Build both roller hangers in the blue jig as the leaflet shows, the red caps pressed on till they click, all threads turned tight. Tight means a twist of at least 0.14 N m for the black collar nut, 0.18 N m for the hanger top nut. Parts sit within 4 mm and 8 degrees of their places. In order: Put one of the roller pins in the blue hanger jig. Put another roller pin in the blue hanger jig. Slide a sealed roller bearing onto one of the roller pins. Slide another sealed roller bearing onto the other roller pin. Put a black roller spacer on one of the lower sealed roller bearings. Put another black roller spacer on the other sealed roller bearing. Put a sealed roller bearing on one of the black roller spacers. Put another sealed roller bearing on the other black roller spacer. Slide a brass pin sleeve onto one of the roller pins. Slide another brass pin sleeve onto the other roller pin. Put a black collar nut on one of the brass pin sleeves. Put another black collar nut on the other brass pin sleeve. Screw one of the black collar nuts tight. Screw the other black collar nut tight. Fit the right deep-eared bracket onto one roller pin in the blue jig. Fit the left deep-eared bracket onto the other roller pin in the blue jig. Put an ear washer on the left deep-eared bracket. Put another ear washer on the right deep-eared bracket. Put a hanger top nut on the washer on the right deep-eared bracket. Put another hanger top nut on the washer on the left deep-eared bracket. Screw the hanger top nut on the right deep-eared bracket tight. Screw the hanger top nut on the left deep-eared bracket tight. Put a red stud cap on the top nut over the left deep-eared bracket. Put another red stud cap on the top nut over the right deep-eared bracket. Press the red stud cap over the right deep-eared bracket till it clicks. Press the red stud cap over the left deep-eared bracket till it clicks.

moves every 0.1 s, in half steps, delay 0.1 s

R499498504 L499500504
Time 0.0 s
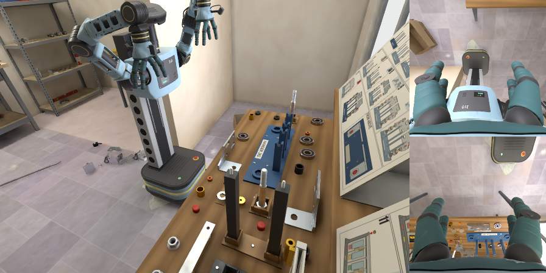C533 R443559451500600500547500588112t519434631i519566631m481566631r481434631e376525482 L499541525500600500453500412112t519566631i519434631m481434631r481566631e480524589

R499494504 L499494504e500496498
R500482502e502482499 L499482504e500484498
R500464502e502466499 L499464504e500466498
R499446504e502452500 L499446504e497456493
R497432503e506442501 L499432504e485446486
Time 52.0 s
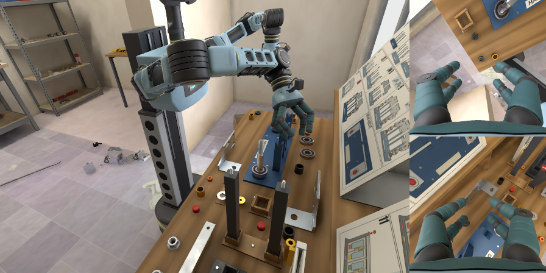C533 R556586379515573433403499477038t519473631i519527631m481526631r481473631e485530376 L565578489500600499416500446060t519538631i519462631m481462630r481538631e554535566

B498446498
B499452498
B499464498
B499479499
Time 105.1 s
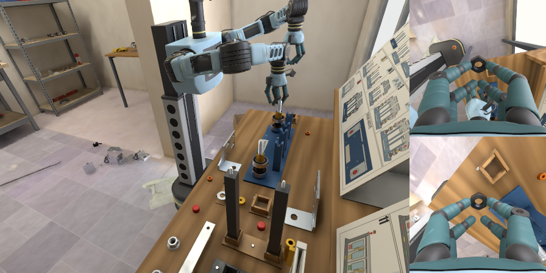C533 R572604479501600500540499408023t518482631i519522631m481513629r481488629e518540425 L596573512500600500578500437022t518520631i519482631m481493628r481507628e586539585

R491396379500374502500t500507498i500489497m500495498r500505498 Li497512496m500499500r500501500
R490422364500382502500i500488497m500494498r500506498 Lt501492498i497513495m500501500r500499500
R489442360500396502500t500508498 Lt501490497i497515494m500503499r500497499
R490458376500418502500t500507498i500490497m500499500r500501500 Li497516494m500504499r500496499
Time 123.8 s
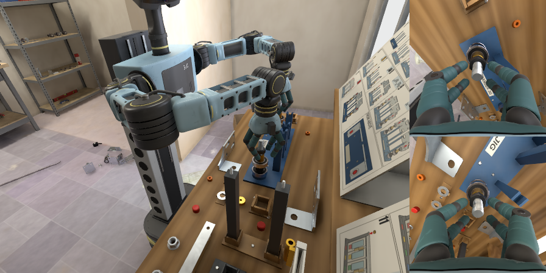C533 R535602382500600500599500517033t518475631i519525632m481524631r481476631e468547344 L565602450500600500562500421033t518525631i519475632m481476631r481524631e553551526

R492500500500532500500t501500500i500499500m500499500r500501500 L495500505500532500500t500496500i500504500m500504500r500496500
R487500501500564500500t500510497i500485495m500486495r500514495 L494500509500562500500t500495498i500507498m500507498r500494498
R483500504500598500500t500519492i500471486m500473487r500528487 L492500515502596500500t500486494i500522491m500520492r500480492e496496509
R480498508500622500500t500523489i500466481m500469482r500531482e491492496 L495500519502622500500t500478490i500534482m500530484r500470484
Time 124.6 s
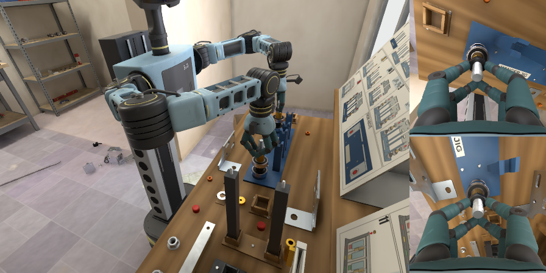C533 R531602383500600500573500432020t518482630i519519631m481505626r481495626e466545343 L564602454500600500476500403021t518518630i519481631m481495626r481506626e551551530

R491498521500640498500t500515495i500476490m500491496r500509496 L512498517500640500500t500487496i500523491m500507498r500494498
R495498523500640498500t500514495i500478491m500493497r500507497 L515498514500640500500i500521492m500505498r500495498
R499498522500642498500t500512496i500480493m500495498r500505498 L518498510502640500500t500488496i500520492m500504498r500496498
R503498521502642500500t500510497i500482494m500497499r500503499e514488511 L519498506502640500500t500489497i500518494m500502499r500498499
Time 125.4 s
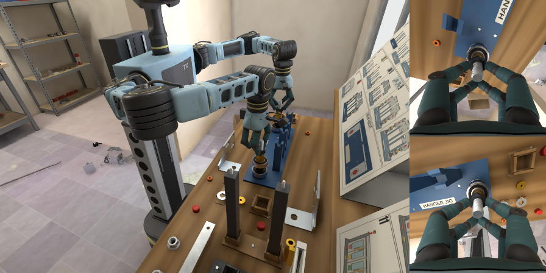C533 R531602389500600500431500428022t518481631i519519631m481507627r481493627e469542345 L569602458500600500403500524022t518519631i519481631m481493627r481507627e551553532

R517500508500634498500m500502500r500499500 L513500487500632500500i500512496m500499501r500501501
R511500505500596500500i500489496r500499500 L509498488500596500500t500493498m500498501
R506498501500556500500t500507498i500488496 L504498493500554498500i500511496r500502500
Rt500508498i500487496m500499500r500501500 Lm500498500r500502500
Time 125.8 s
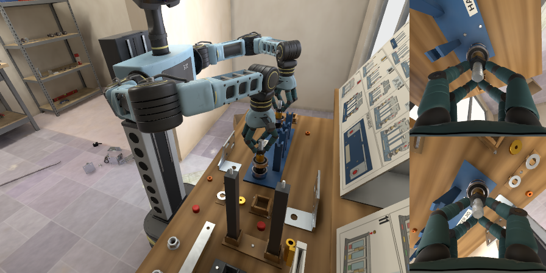C533 R534602391500600500400500492022t519481631i519519631m481509627r481492628e471540347 L572602456500600500443500582022t519519631i519481631m481492628r481509628e552553530

Ri500486495m500498499r500502499 Li500510497r500502501
Rt500509497i500485495m500497499 L498498500500502500500i500511496
Ri500486496m500499500 Lt500492498i500513496m500501500r500499500
Rt500508497i500487495r500500501 Lm500502499r500497499
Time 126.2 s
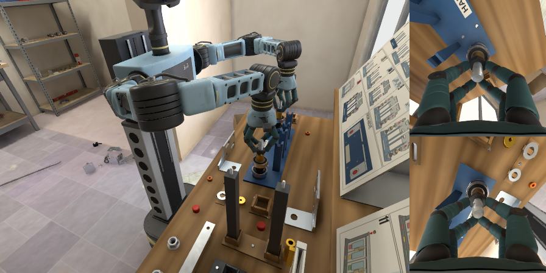C533 R534602391500600500400500502022t519481631i519519631m481508627r481493627e472540347 L572602456501600500451500587022t519519631i519480631m481490628r481511628e552553529

hold
R498500501500494498500t500504499i500493498r500499500 L498498501500496500500t500496499i500507498m500501500r500499500
R496500501500486498500t500500501i500500501r500500499 L497498503498486500500t500500499i500500499m500499501r500502501
R492498500500460498500t500498500i500502500m500502500r500498499 L494500507498460500500t500502500i500498500m500496501r500504501
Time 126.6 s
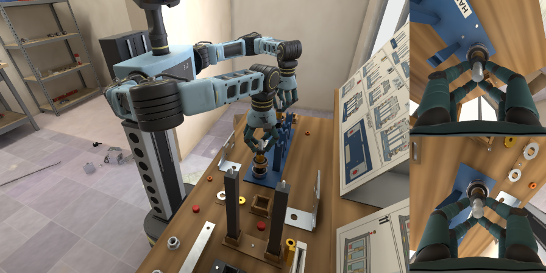C533 R534602391500600500400500500023t519481631i519520631m481508627r481492628e472540347 L572602456500600500450500587023t519519631i519480631m481492628r481509628e552553529

R484500498500420500500t500496500i500504500m500504500r500496500 L489500512498420500500t500504500i500496500m500494501r500506501
R481500494500386500500t500494499i500505499m500510501r500490501 L485500513500388500500t500506500i500495500m500490501r500510501
R480500489500368500500m500512503r500488503e487510487 L479498512500368500500i500496500m500490502r500511502e493494511
R481498485498360500500t500499500i500501500m500511503r500489503e485508486 L478498507500360500500t500501500i500499500m500491502r500509502e494492509
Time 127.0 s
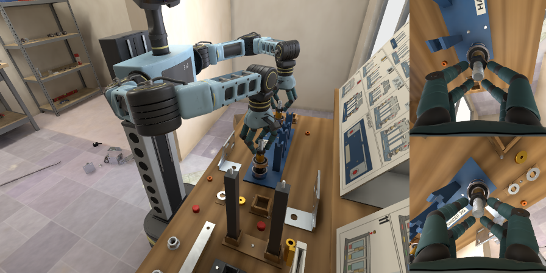C533 R533602391500600500406501466030t519477631i519523631m481512628r481488628e470541346 L571602457500600500423500564031t519523631i519477631m481486629r481514629e551554531

R481498483498358500500m500508502r500492502e484508488 L474498504500356500500m500494502r500506501e498492508
R486500480500356500500m500505501e486512489 L475498500500356500500m500496501
R490500479500356500500r500497501e486512489 L476500497500356500500
R495500476500356500500 L478500491500356500500m500498500
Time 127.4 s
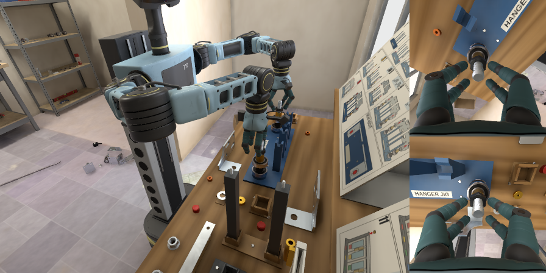C533 R530602388500600500468500405033t519476631i519525631m481523630r481477630e467543344 L567602458500600500402500481033t519525631i519475631m481477631r481523631e551552533

R499498477498356500500 L478500487500356500500
R505498479498356500500 L481498483498356500500r500501500
R508498481500356500500 L486498482498356500500
R512500484500356500500 L490498479500356500500
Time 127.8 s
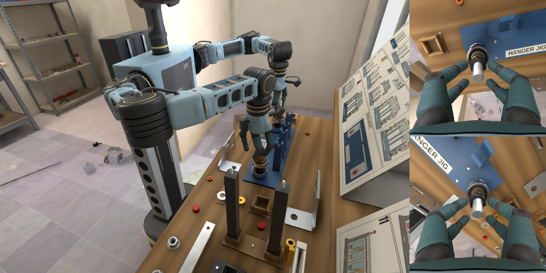C533 R530602384500600500546500411032t519476631i519524631m481524631r481476631e466545342 L564602456500600500446500416033t519524631i519476631m481476631r481524631e551552531

R516500485500356500500e507504504 L495500478500356500500e507492477
R519500490500354500500 L499500477500356500500
R520498494499354498500 L503498478500356500500
R517498498499380498500 L506498483500380500500
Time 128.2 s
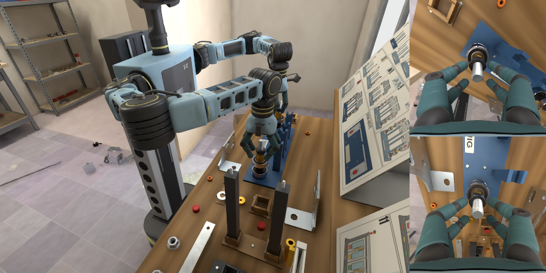C533 R532602382500600500593500463032t519476631i519524631m481524631r481476631e467546343 L564602453500600500514500401033t519524631i519476631m481475631r481525631e552551528

R510498500500424500500 L502498490500424500500
R504498501500462500500
R500500502500486500500
hold
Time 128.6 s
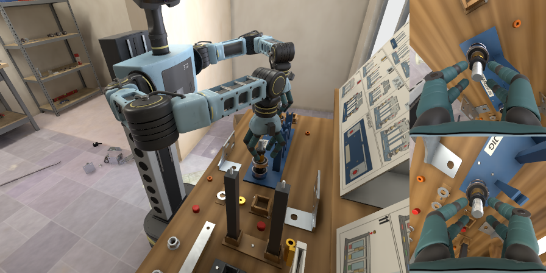C533 R535602382500600500599500516032t519476631i519524631m481524631r481476631e468547344 L565602450500600500562500422033t519524631i519476631m481475631r481525631e553551526

hold
R496498499500510500500t500505500i500494500m500496501r500505500 L498500501500508500500t500495500i500506500m500505500r500496500
R496498499500518500500 L497500503498516500500
R494498499500524500500t500505500i500494500m500496500r500505500 L497500503498524500500t500495500
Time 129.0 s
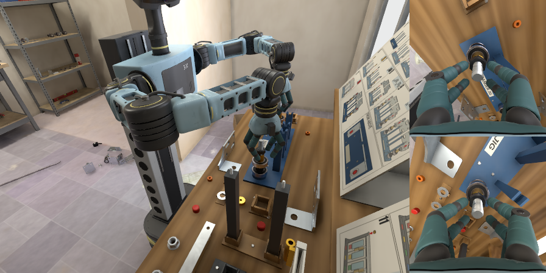C533 R535602382500600500599500515030t519477631i519523631m481523631r481476631e468547344 L564602450500600500562500421031t519523631i519477631m481476631r481524631e553551526

R492498500500532500500t500504499i500493498m500493498r500507498 L495500505500532500500t500496500i500501500m500504501r500496501
R487500501500562500500t500514494i500478490m500478491r500521491 L494500509500562500500t500500499m500503500r500496500
R483500504500598500500t500522489i500466481m500468482r500532482 L492500515500596498500t500495498i500509497m500507498r500494498
R480498508500624500500t500520491i500468484m500476487r500524487e491490496 L493498521500622498500t500486495i500523491m500518492r500482493
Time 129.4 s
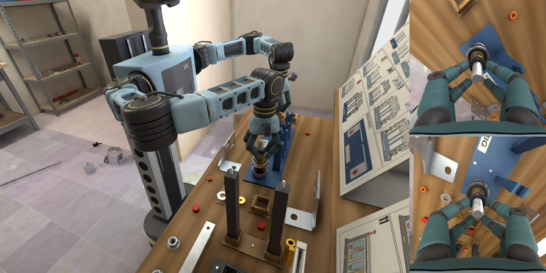C533 R534602382500600500599500490021t519481630i519519631m481508627r481492627e467547343 L564602451500600500540500408025t519520631i519479632m481482631r481519631e552552527

R479498510500634500500t500517493i500472486m500488493r500512493e494488499 L497498524500634498500t500479492i500532484m500527486r500474487
R480498514500638500500t500515494i500474488m500490495r500510495e494486499 L501498523500638500500t500481493i500530486m500520490r500480490
R482498516500640500500i500475489m500491496r500509496e500490502 L505498522500640500500t500483493i500527488m500510495r500490495
R485498519502642500500t500514495i500476489m500492496r500508496e501492502 L510498521500640500500t500486495i500524491m500506498r500494498
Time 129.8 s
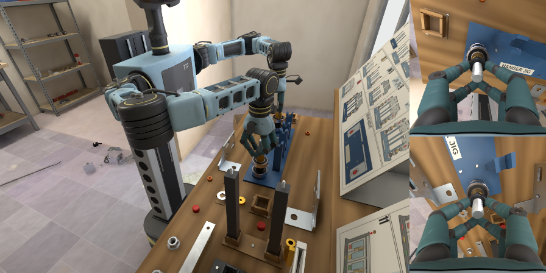C533 R531602383500600500566500425021t519481630i519518631m481506626r481494626e466546342 L564602455500600500468500405021t519518631i519481631m481495626r481506626e551552530

R489498522502642500500i500477489r500508496e505490505 L512498517500640500500t500488496i500521492m500503499r500497499
R495498523502642500500t500513495i500477490m500493496r500507496 L515498514500640500500t500489496i500519493m500502499r500498499
R498498524500640500500i500478491r500507497 L518498510500640498500t500490497i500517494m500501500r500499500e500500500
R505498522500640500500m500494497r500506497 L519498506500642498500t500491498i500515495m500499501r500501501e500496498
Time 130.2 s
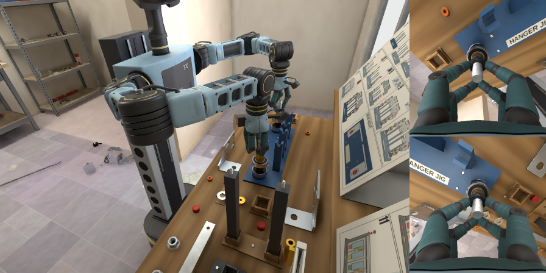C533 R529602387500600500493500400021t519481630i519518631m481506626r481494626e466544343 L566602457500600500410500456022t519518631i519480631m481494627r481507627e551553532

R508498520500640500500 L520498503500642498500t500492498i500514495m500498501r500502501
R512498519500642500500 L521498499500640500500i500513496m500498501r500502501
R515498516500642500500 L520498494500640500500t500493498i500511496m500496501r500503501
R518498512500642500500 L517498490500640500500t500494498i500510497m500496501r500504501
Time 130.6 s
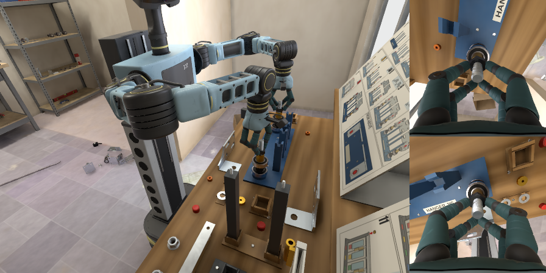C533 R531602390500600500424500435021t519481630i519519631m481506626r481494626e469542345 L570602458500600500406500533023t519519631i519480632m481492628r481509628e551553532

R517498508500634498500e513486513 L513498487500634498500i500509497m500496501r500504501
R513498505500596498500t500512496i500479491 L509498490500596498500i500510497
R506498501500554498500 L503498495500554498500t499493498i500512496m500501500r500499500
R502498500500522500500 L500498498500522500500t499491498i500515495m500504499r500496499
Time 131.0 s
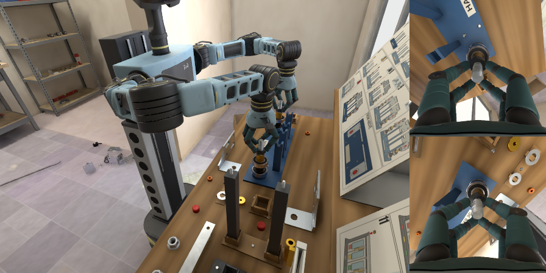C533 R534602391500600500400500492021t519481630i519519631m481506626r481494626e471540347 L572602456500600500443500582023t519519631i519480632m481489629r481513629e552554530

Lt500490497i500516494m500505498r500495498
Lt500491497
R498498501 Lt500492498i500514496m500500499r500500499
Lt500493498i500512496m500497501r500503501
Lt500494499i500511497m500496502r500504502
hold
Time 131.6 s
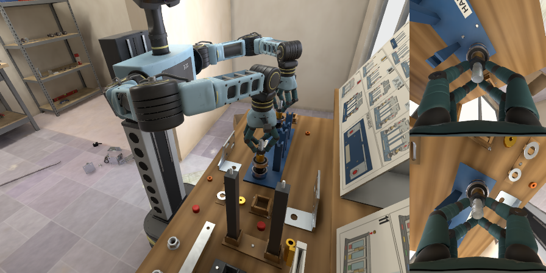C533 R534602391500600500400500502021t519481630i519519631m481506626r481494626e472540347 L572602456500600500451500587023t519519631i519480632m481491628r481511628e552554529

L498498501t500494498i500510497
Li500509497m500498501r500502501
Lt500496499i500508498m500497501r500503501
Li500507498m500496501r500504501
Lt500496499i500508497m500498500r500502500
hold
Lt500494498i500510497m500502499r500499499
R498498500498496500500t500506498i500489496m500497499r500503499 L498498501500496500500t500497499i500505499m500501500r500499500
R496498501498488500500t500499500i500499500m500501500r500501500 L497498503500488500500t500501500i500500501m500500501r500500501
R490498500498460500500t500498500i500502500m500502500r500498500 L495498505500460500500t500503500i500498500m500497501r500503501
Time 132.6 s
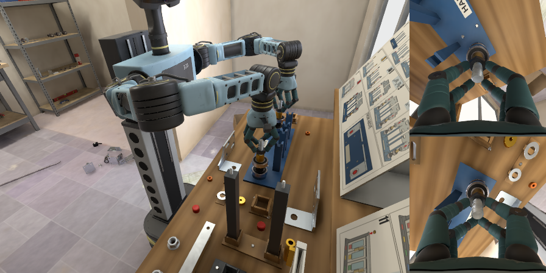C533 R534602391500600500400500502021t519481630i519519631m481506626r481494626e472540347 L572602456500600500451500587023t519519631i519480632m481487629r481515629e552554529

R484498498500422500500t500496500i500504500m500504500r500496500 L490498510500418498500t500504500i500496499m500494500r500505500e495492511
R481498494500388500500i500504500r500496500 L483500512500384498500t500505500i500495499m500492500r500507500
R480498489500370500500 L479498512498364500500i500497500m500492501r500507501
R481498485500362500500t500501500e483508486 L475498509498356500500t500501500i500499500m500494501
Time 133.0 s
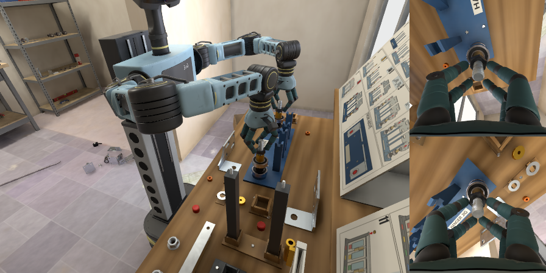C533 R533602391500600499403500475028t519478630i519522631m481509627r481491626e471541346 L572602457500600500429500570030t519523632i519477632m481483630r481518630e551553531

R483500484500358500500r500499500 L474498504498352500500r500504501
R486500480500358500500t500500501m500508503r500492503 L475500500500352500500
R490500479500358500500m500511504r500489504 L475500494500352500500
R495498478500358500500t500498501m500511504r500489504 L478500489500352502500
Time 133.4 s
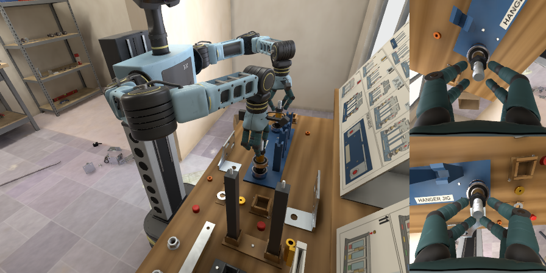C533 R530602389500600499448500415030t519478630i519524631m481511627r481489627e468543344 L568602458501600500400501497034t519525632i519475632m481477631r481523631e550553533

R499498477500358500500t500499500m500508502r500492502 L479498485498352500500e505496489
R503498478500358500500 L483498484498352500500e506494485
R507500479500358500500 L486498480500352500500e507490479
R512500482498358500500e502508500 L490500479500352500500
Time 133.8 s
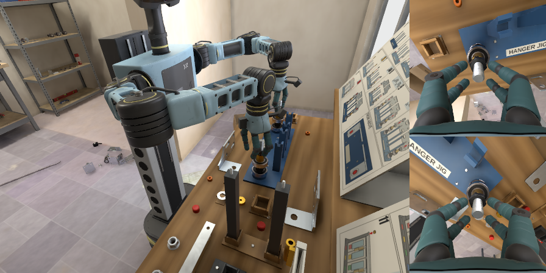C533 R530602385500600500525500403032t519476631i519524631m481522631r481478631e466545342 L565602456500600500434500425034t519525632i519475632m481477631r481524631e551552532

R515500487498358500500m500501500e507506504 L495498476500352500500
R519498490498358500500e515506508 L501498478498352500500
R520498494500358500500e515506508 L505498479498352500500
R517498498500382500500 L508498483498376500500
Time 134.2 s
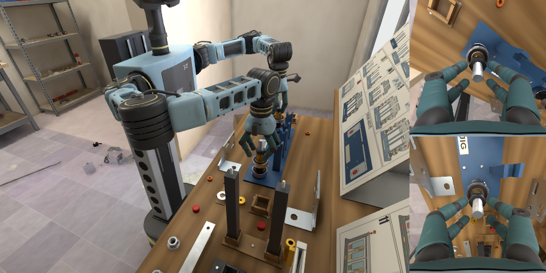C533 R532602382500600500591499459032t519476631i519524631m481524631r481476631e466546343 L564602452500600500522500402034t519525632i519475632m481476631r481524631e552551528

R510500500500424500500 L505498489500420500500
hold
R500498500500486500500
R498498500
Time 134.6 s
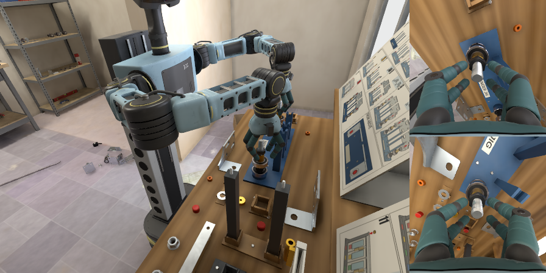C533 R535602382500600500600500509032t519476631i519524631m481524631r481476631e468547344 L565602450500600500569500428034t519525632i519475632m481476631r481524631e553550526

hold
hold
R496500501500510500500t500505500i500495500m500496500r500504500 L498500501500510500500t500494500i500506500m500504501r500495500
R494500501500518500500 L495500503500518500500
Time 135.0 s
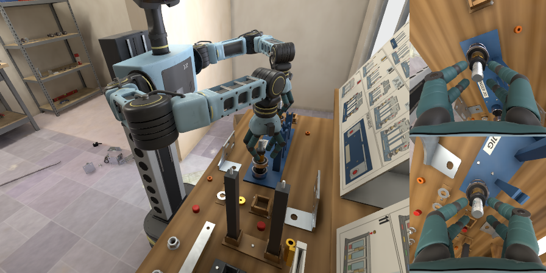C533 R535602381500600500599500511032t519476631i519524631m481524631r481476631e468547344 L565602450500600500570500429033t519524632i519475632m481477631r481524631e553550526

R494500501500524500500t500505500i500495500m500496500r500504500 L495500503500524500500t500494499i500506499m500504500r500495500
R491500502500534500500t500501500i500496500m500496500r500504500 L495500505500532500500i500504499m500503499r500497499
R487500503500568500500t500505498i500492497m500494498r500506498 L494500509500564500500t500491497i500513495m500512496r500489496
R480500506500608500500t500514494i500478491m500480492r500519492 L490498516500600500500t500486494i500522491m500520492r500481492
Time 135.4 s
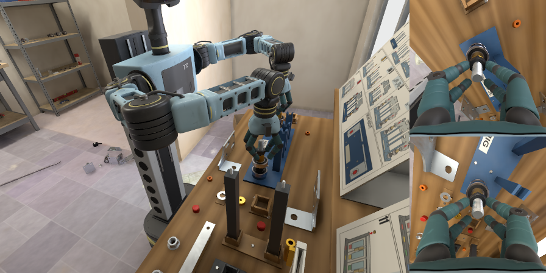C533 R534602382500600500600500496024t519480631i519520632m481519631r481481631e468547343 L564602451500600500559500419024t519519631i519479631m481481631r481519631e553551526

R477500509500638500500t500522490i500467483m500471485r500529485 L491498521500626500500t500485494i500524490m500520491r500480491
R476498513500650500500i500468484r500523488e492486498 L495498523500638500500t500485494m500513494r500487494
R479498518500656500500t500520492i500470485m500486493r500514493 L498498524500642500500t500487496i500522492m500506498r500494498
R483498521500658500500t500518493i500472487m500489495r500511495 L503498523500644500500t500488496i500520493m500504499r500496499
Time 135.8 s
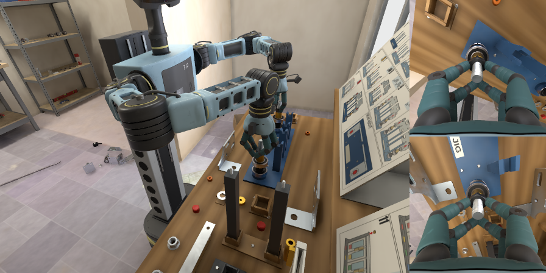C533 R531603383500600500571500429020t519482630i519519631m481505625r481495625e466546342 L564602454500600500494500400021t519518630i519480631m481494626r481506626e552552529

R488498524500658500500t500516494i500474488m500491496r500509496 L507498522500644500500t500489496i500518493m500502499r500497499
R494498525500658500500t500515495i500476490m500493497r500507497 L512498519500646500500t499490497i500516494m500501500r500499500e495500513
R500498525500658500500t500514495i500477490m500494497r500506497 L515498516500646500500t499491497i500514495m500499500r500500501e496496509
R505498524500660498500t500513496i500479492m500495498r500505498e517486514 L518498512500646500500t500492498i500513496m500499501r500501501
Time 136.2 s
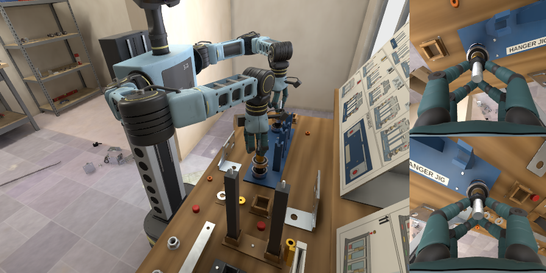C533 R529603387500600499490499400021t519482630i519519631m481506626r481494626e467544343 L565602457500600500424500436022t519518631i519480631m481493627r481507627e551553532

R509498523500660498500t500512496i500480492m500496498r500504498e521484517 L521498507500644500500i500512496m500498501r500502501
R514498520500660498500i500481493m500497499r500503499e521484517 L522498503500644500500t500493498m500498501
R519498515500658500500t500511496i500482493r500502499e521486517 L521500499500644498500t500493498i500510497m500497501r500503501
R521498509500650500500m500498499 L520500494499646498500t500494498i500509497m500497501r500504501
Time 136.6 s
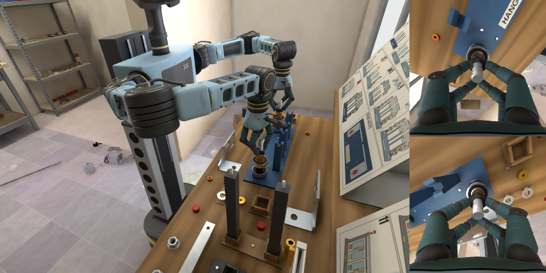C533 R531603390500600500423500436021t519481630i519519631m481506627r481494626e469542345 L568602458499600500400499501022t519519631i519480631m481492628r481508628e551552532

R515498506500610500500t500510497i500483494r500501499 L517500490500646500500m500497501
Rm500499499 L515498487500638500500
L509498490500600500500t499493498i500511497m500501500r500499500
Lt499492498i500513496m500503499r500497499
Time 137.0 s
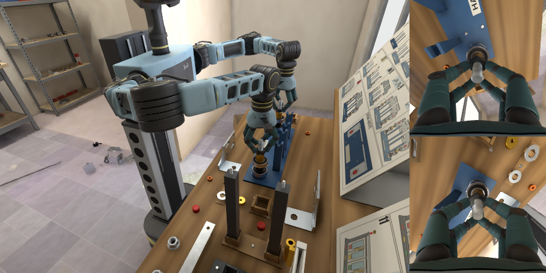C533 R534603391500600500400500500022t519481631i519519631m481507627r481493627e472540347 L572603456500600500438500578023t519519631i519480631m481489629r481512629e551553530

L500498498r500496499
hold
Li500512496m500500499r500500499
Lt500494498i500510497m500498500r500502500
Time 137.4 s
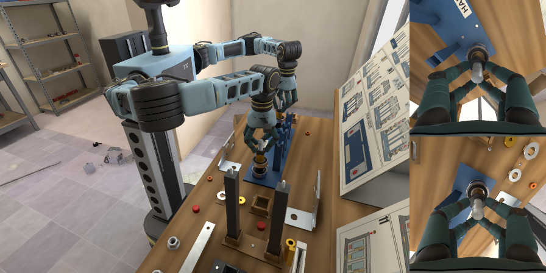C533 R534603391500600500400500501022t519481631i519519631m481507627r481493626e472540347 L572603456500600500451500587022t518518631i519480631m481491628r481508628e552553530

R496498501500496498500t500505499i500491498m500499500r500501500 L498498500500496498500t500497499i500505498m500499500r500501500
R496498501500488498500t500499500i500499500m500500501r500499500 L496498501500488498500t500499500i500501500m500500501r500499500
R490498500500460498500t500498500i500502500m500502500r500498500 L493498504500460498500t500502500i500498500m500499500r500501500
R484500496500420500500t500496500i500504500m500504500r500496500 L490498510500422500500t500504500i500496500m500496501r500504501
R481500494498386500500t500496500i500505500m500505500r500495501 L485500513500388500500t500506500i500494500m500490502r500510502
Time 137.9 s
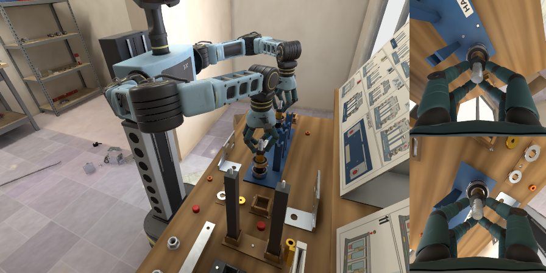C533 R534603391500600500400500494025t519479631i519520632m481508627r481492627e471541347 L572602456501600500445500583025t518520631i519479632m481490628r481509628e552553530

R480500489498368500500i500503499r500496500 L481500512498368500500t500506500i500496500m500489502r500511503
R481498485498360500500t500499500m500508502r500492502e484506488 L477500509498362500500t500502500i500499500m500490502r500510502
R482498481500356500500m500510503r500491503 L474498504498358500500r500507501
R486498480500354500500m500510503r500491503 L475498500500358500500m500496501e500494500
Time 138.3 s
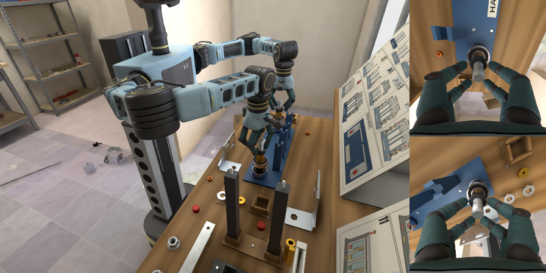C533 R531603390501600500426500433032t519476631i519524631m481513628r481487627e469543345 L570603458501600500405501531036t518526631i519474632m481480630r481520630e551554532

R490500479500356500500m500507502r500493502 L476498497500358500500t500499500r500503501e500494498
R497500477500356500500r500495501 L478500491500358500500e502490492
R501500478498356500500i500500501m500503501r500497501e493516494 L478500487500356500500m500499500
R505498479498354500500r500498501e499510498 L481498485500356500500
